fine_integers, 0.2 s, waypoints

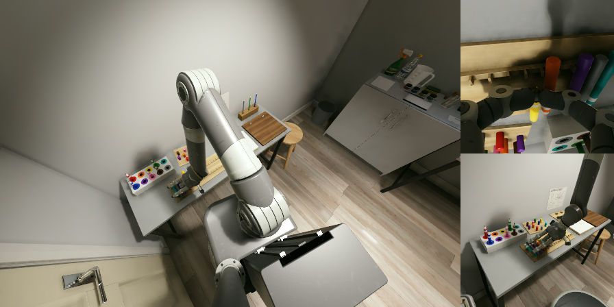R 433 219 788, 29 28 -92, -22 95 22, 3, tips 0 -15 158, 30 119 162, 0 12 160, -30 117 164. Base. Camera 3 130 1702, 48 -21 -85, -40 -92 0
43277,21911,78753,-2689,27831,3666,344,0,-1523,15816,3034,11896,16197,0,1152,16020,-3034,11720,16355,0,0,0

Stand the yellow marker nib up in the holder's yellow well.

43646,21698,80501,-3027,27877,3621,6,0,-1305,15668,3034,11131,16752,0,759,15807,-3034,11433,16562,-12,0,-2
